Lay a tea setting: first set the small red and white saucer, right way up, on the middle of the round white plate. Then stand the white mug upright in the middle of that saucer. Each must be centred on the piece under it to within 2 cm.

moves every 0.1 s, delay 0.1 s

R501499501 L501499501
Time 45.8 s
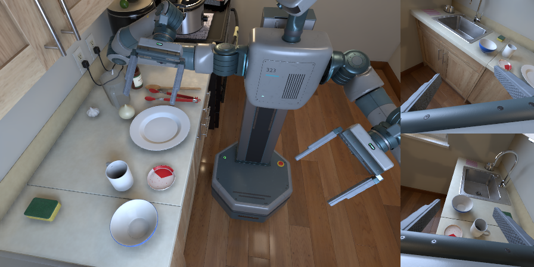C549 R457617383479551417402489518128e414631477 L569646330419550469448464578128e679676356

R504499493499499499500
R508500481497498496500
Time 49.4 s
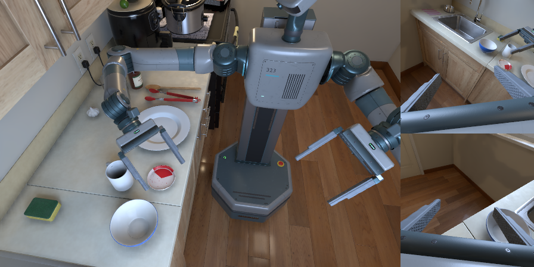C549 R466667348552558437422502438128e413639473 L569646330419550469448464578128e680675356

R490525520514519510500
R487528526513520509500
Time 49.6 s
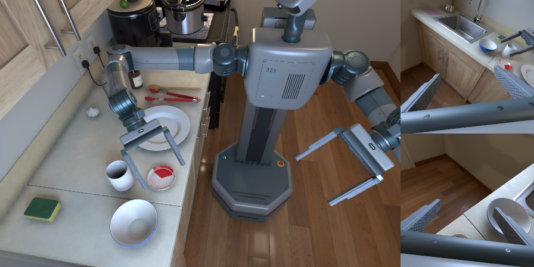C549 R465671351542565437415503447128e413638474 L569646330419550469448464578128e680675356

R485530530512521508500
R483533535511521507500
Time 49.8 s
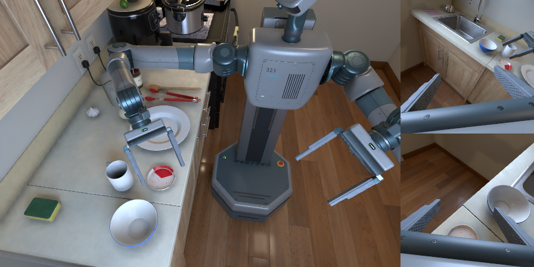C549 R462676355531572438410502457128e413637477 L569646330419550469448464578128e680675356

R483535539510520506500
R485531537508517504500
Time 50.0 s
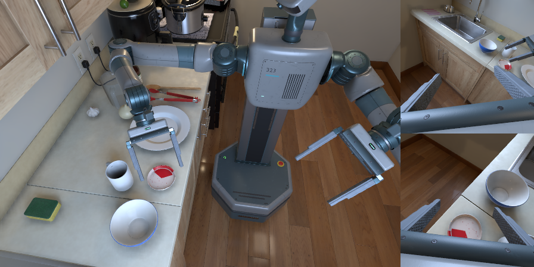C549 R460682361521576439405501468128e414635482 L569646330419550469448464578128e680675356

R488525531506514503500
R493515521
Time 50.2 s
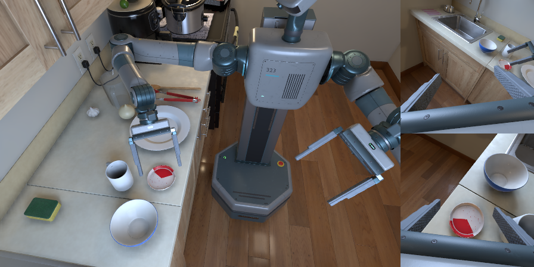C549 R458686366516578440403501475128e414633484 L569645331419550469448464578128e680675356

R497508511502504501500
hold
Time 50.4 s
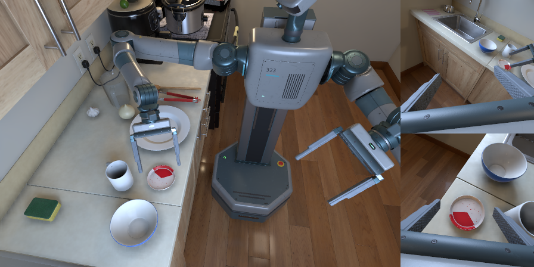C549 R457688369512580441402500480128e415631487 L569645331419550469448464578128e680675356

hold
hold
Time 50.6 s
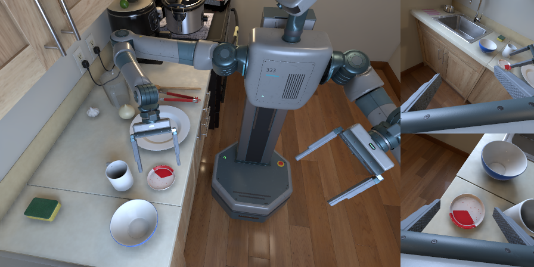C549 R456689370512580441402500480128e415631488 L569646330419550469448464578128e680675356

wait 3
R502498501
R502497502
hold
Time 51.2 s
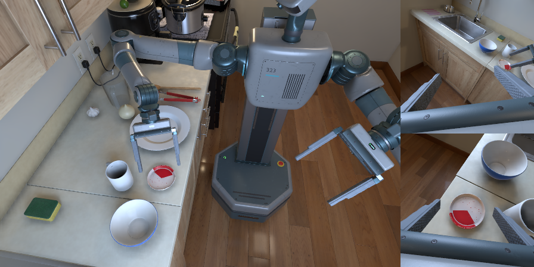C549 R457689370512580441402500480128e415631488 L569646330419550469448464578128e680675356

hold
hold
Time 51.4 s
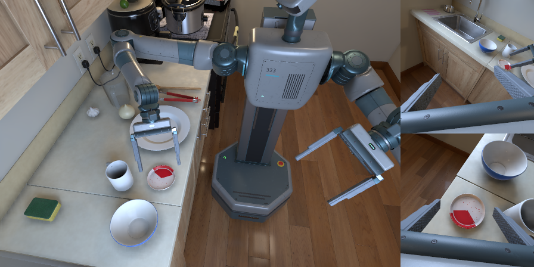C549 R457689370512580441402500480128e415631488 L569646330419550469448464578128e680675356

R501506498
R501514495
R501523491500501500500
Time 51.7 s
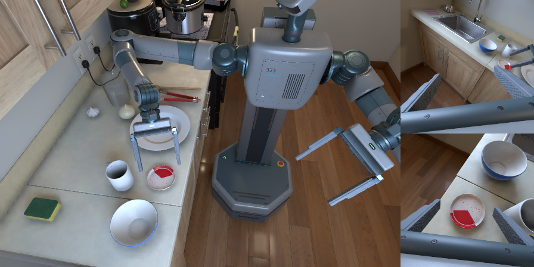C549 R457690369512580441402500480128e415632487 L569646331419550469448464578128e680675356

R500527490
R500526491
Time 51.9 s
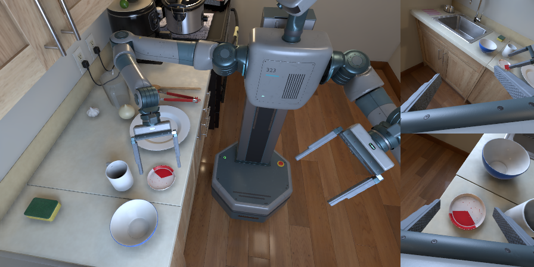C549 R457692368512580441402500481128e415632486 L569646331419550469448464578128e680675356

R501522494
R502518496
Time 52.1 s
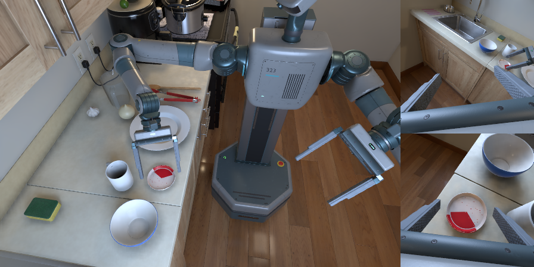C549 R456698366512580441402500481128e414635483 L569646330419550469448464577128e679675356

R502515498
R501509499
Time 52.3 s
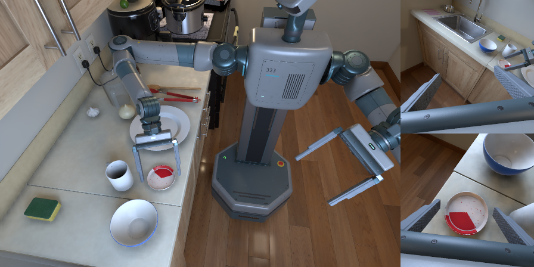C549 R456701365512580441402500481128e414636482 L569646330419550469448464578128e679675356

hold
R501501501
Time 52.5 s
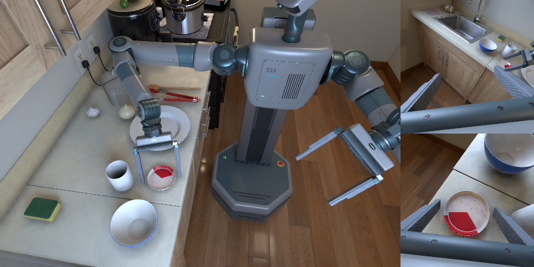C549 R456703365511580441402500481128e414636482 L569646330419550469448464578128e680675356

R501500501
hold
hold
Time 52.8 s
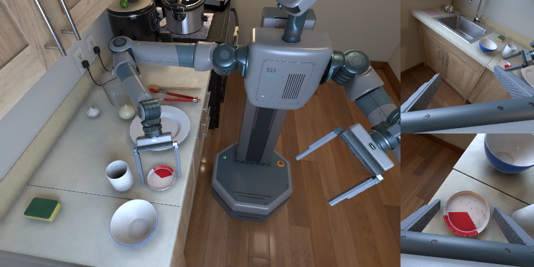C549 R456703365511580441402500481128e414636482 L569646331419550469448464578128e680675356

R501500501500500500460
R501500501500500500460
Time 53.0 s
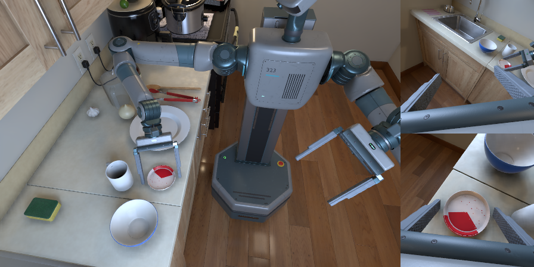C549 R456703365511580441402500481111e414636482 L569646330419550469448464578128e680675356

R501500501500500500460
R501500501500500500490
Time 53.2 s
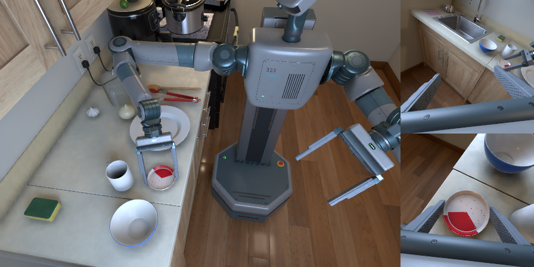C549 R456703365511580441402500481107e414636482 L569646330419550469448464578128e679675356

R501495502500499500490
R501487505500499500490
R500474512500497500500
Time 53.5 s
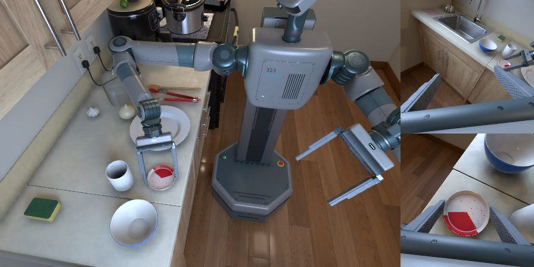C549 R456703365512580441402500481107e414635482 L569646330419550469448464578128e679675356

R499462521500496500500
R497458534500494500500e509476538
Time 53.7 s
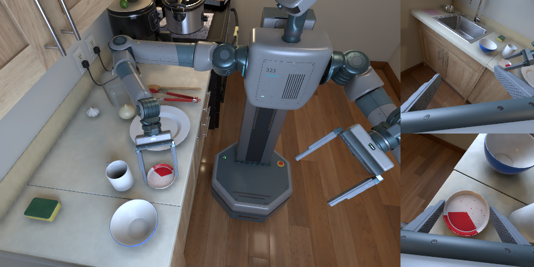C549 R456699367513580441402500479108e415632486 L569646330419550469448464578128e679675356

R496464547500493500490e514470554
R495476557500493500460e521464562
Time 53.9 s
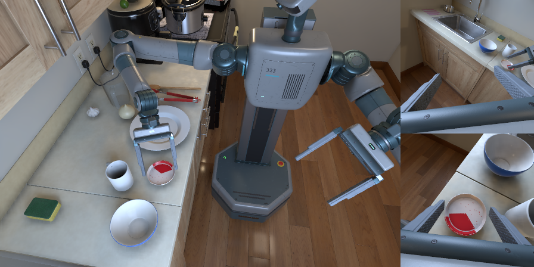C549 R456692373514580442403500476109e417628494 L569646330419550469448464578128e680675356

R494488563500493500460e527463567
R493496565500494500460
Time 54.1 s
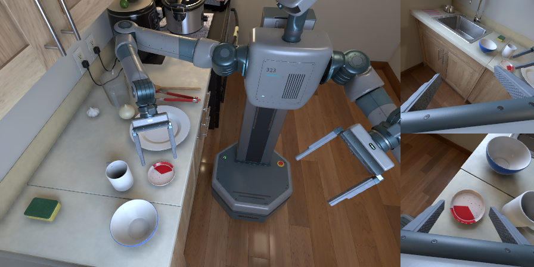C549 R455688382517580442404500472108e421621505 L569645331419550469448464578128e680675356

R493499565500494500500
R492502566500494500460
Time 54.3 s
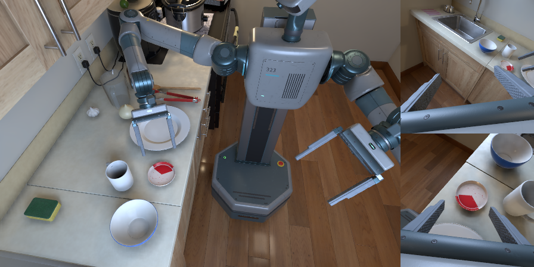C549 R454688393519580442405500469085e428616516 L569645331419550469448464578128e680675356

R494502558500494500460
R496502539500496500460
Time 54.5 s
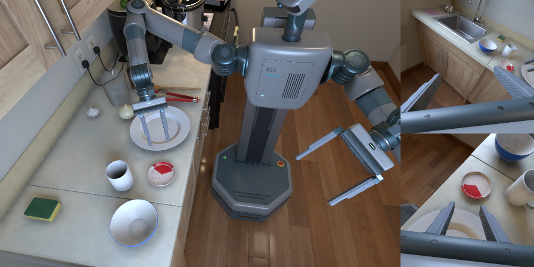C549 R452688404520580443406500466046e435613527 L569646330419550469448464578128e680675356

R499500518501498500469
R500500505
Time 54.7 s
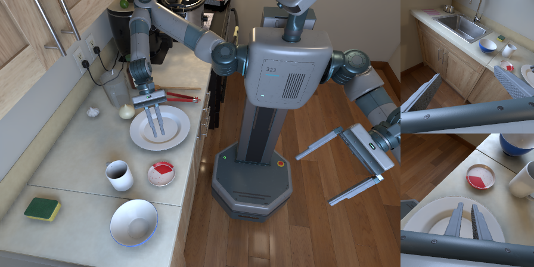C549 R452688410522579443407499464006e438612531 L569645331419550469448464578128e680675356

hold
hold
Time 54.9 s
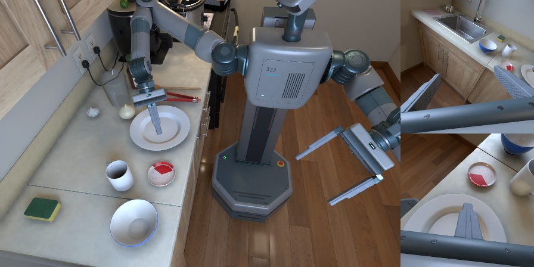C549 R452689410522580444407500464000e437612530 L569646330419550469448464578128e680675356

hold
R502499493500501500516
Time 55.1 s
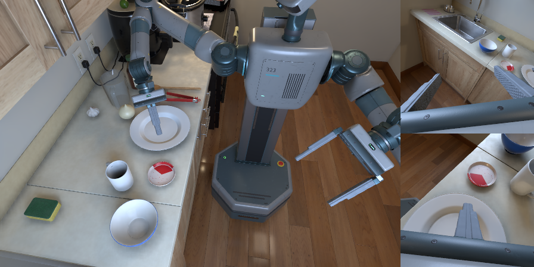C549 R452689410522580444407500463000e437612530 L569646330419550469448464578128e679675356

R504499482500503500540
R505500467500505500540
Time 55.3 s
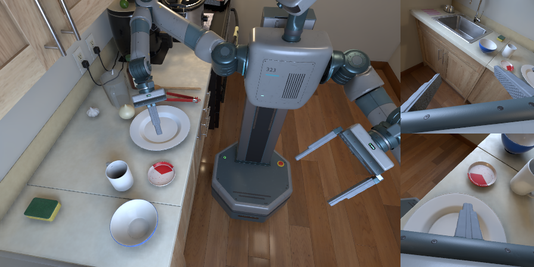C549 R452689409522580444407500464015e436612528 L569645331419550469448464578128e680675356

R507500455500507500540
R508500447500508501540
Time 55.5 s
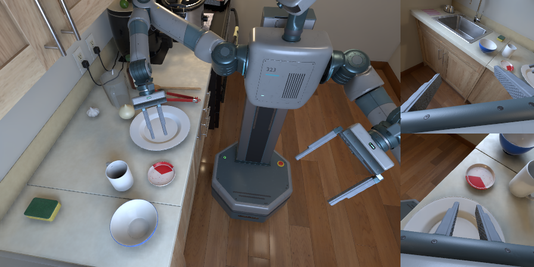C549 R452689404520580444406500467054e431612521 L569645331419550469448464578128e680675356

R509499443500508501540e465526439
R509499444500508500535
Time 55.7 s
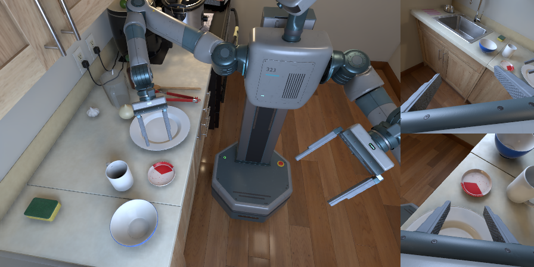C549 R453689397518581444405500470080e428613516 L569646330419550469448464577128e680675356

R508499447500508500519
R506499458500507500500
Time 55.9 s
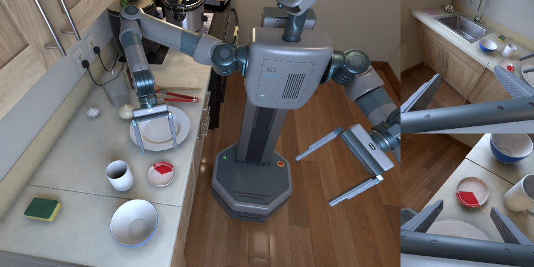C549 R454689385515581443403500475127e420621502 L569646330419550469448464578128e680675356

R505499469500505501500
R503498483
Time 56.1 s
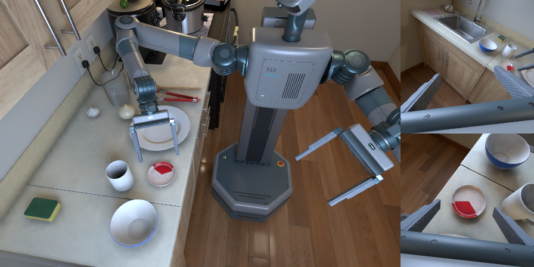C549 R455689378513581443402500479128e417625495 L569646330419550469448464578128e680675356

R502498492499502500500
R501498498499501500500
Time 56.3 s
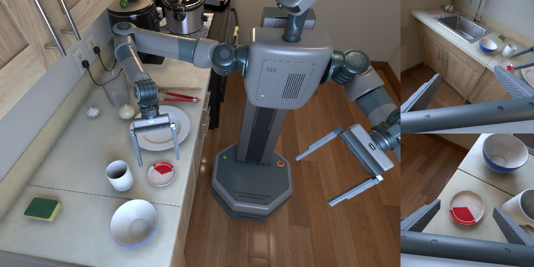C549 R455689375511581443402500480128e417627492 L569646330419550469448464578128e680675356

hold
hold
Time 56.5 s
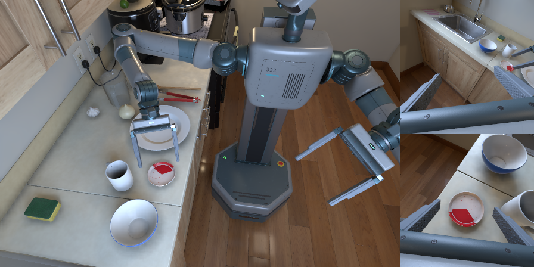C549 R455689375511581442402500481128e416627492 L569645331419550469448464578128e680675356

hold
R502508496
R503517492
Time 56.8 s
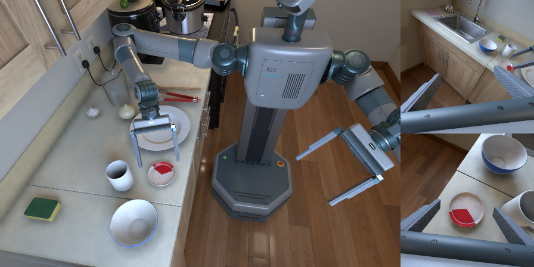C549 R455689374511581442402500481128e416627492 L569646330419550469448464578128e680675356

R504525489
R503527489
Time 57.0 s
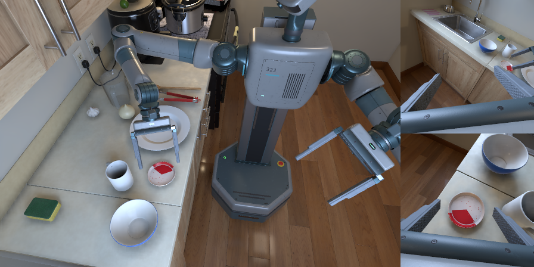C549 R456693373511581442402500481128e416629489 L569646331419550469448464578128e680675356

R503525492
R502520495
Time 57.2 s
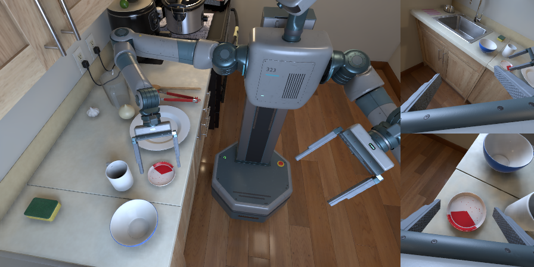C549 R456697371511581442402500481128e415631487 L569646330419550469448464577128e680675356

R502513499
hold
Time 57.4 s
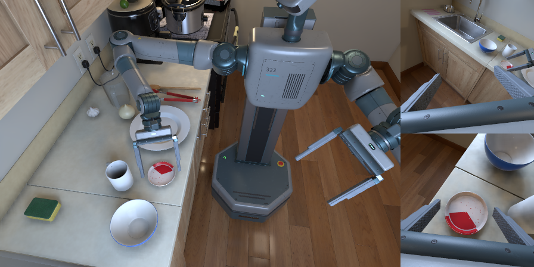C549 R456701370511581442402500481128e415632485 L569646330419550469448464578128e680675356

hold
hold
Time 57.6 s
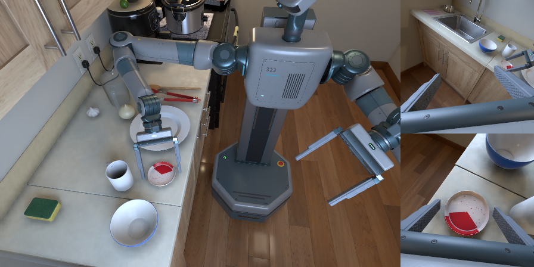C549 R456702370511581442402500481128e415632485 L569646330419550469448464578128e680675356

hold
R501499500500500500460
R501499500500500500460
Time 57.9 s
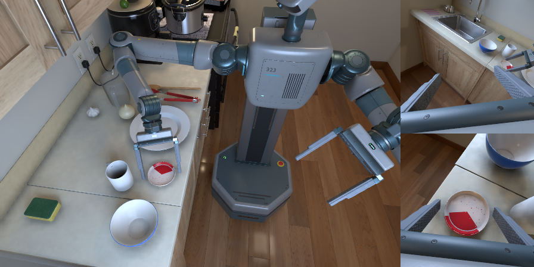C549 R456702370511581442402500481128e415632485 L569646330419550469448464578128e680675356

R501499501500500500460
R501499501500500500490
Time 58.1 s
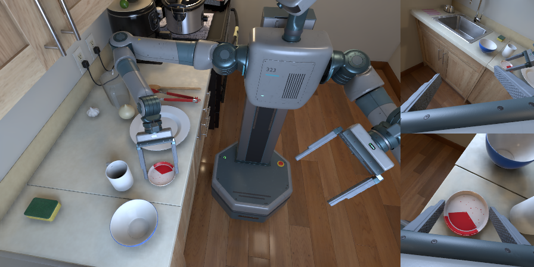C549 R456702370511581442402500481107e415632485 L569646330419550469448464578128e680675356

R501499501500500501490
R501499501500500501490
hold
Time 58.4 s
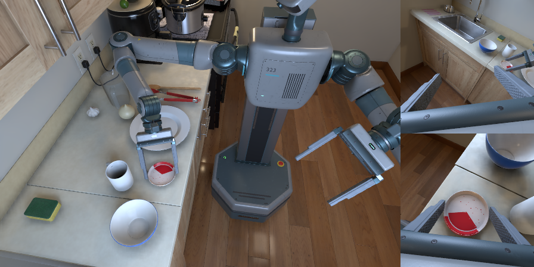C549 R456702370511581442402500481107e415632485 L569646330419550469448464578128e680675356

hold
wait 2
R501489504500499500500
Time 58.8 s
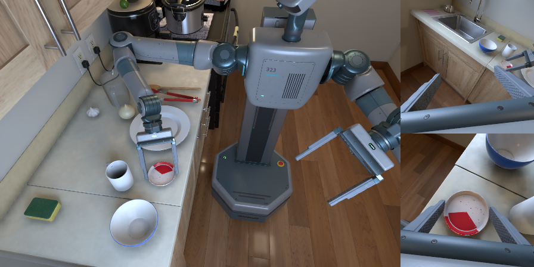C549 R456702370511581442402500481107e415632485 L569646330419550469448464578128e680675356

R500477509500497500500
R498463521500495500500
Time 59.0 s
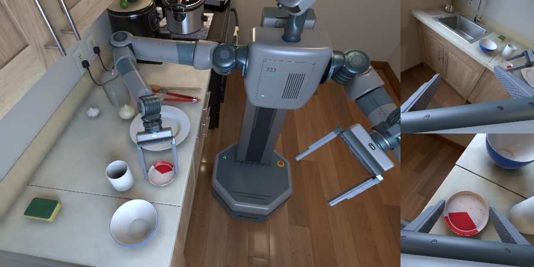C549 R456700370512581442402500480107e415631486 L569646330419550469448464578128e680675356

R497456533500494500500
R495461549500493500500
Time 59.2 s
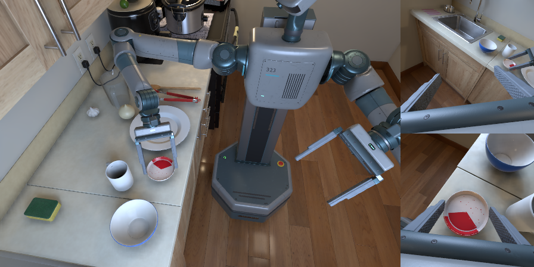C549 R455693375513581443403500477107e417626492 L569646330419550469448464578128e680675356

R494472560500492500500e527459567
R492486568500492500500e535461571
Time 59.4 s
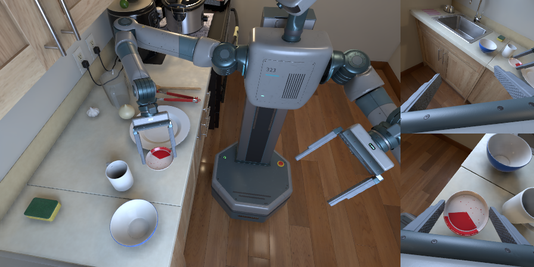C549 R455687384516581444404500473107e421619503 L569646331419550469448464578128e680675356

R491495571500492500500e540469573
R491500572500493500500e543480571
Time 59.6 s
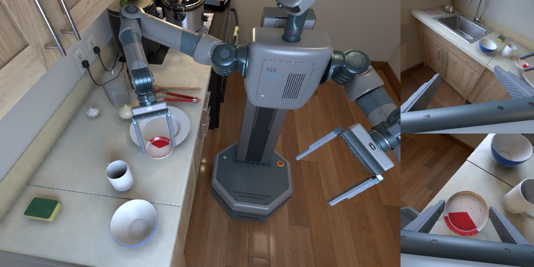C549 R453686396518581444405499468107e428613515 L569646331419550469448464578128e680675356

R491503572500493500500
R491506570500493500500
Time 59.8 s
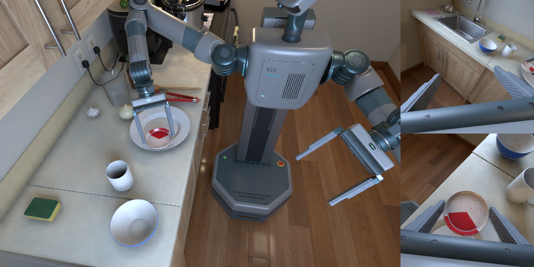C549 R452687404520581444406499466107e432611521 L569645331419550469448464578128e680675356

R492509566501493500500
R494510554501494500500
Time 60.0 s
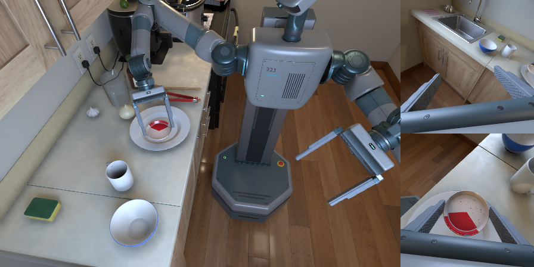C549 R450688419522581445408499461107e444612537 L569645331419550469448464578128e680675356

R496509540
R498506523
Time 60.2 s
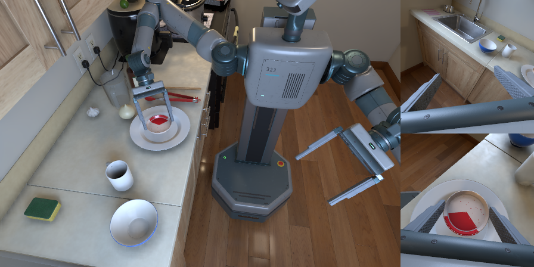C549 R450690426524581446409500459107e449613543 L569645331419550469448464578128e680675356

R499503511501499500500
hold
